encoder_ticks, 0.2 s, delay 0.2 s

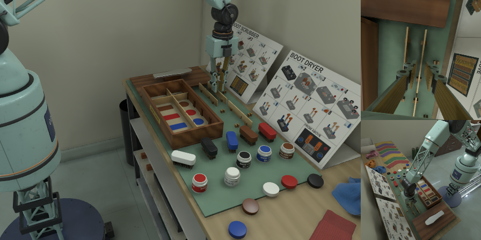R joints -4 56 91 0 33 -85, 884 65 863, -1 0 -100, 100 -1 -1, 24. Torso joints 222. Base. Camera 229 -1028 1525, 32 76 -56, 92 -39 0
1999,2690,3081,2047,2425,1078,24,222,0,0,2048

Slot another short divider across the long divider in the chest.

1999,2701,3083,2047,2408,1078,24,222,0,0,2048
